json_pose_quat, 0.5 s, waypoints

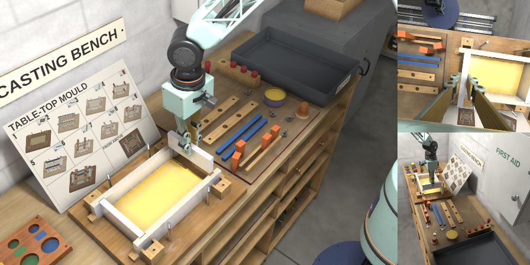R 633 383 154, 0 0 -100, 2 100 0, 17. Camera 85 977 996, 47 -54 -70, -76 -65 0
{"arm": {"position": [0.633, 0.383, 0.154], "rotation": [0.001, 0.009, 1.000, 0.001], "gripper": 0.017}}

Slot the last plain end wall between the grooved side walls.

{"arm": {"position": [0.634, 0.383, 0.130], "gripper": 0.011}}
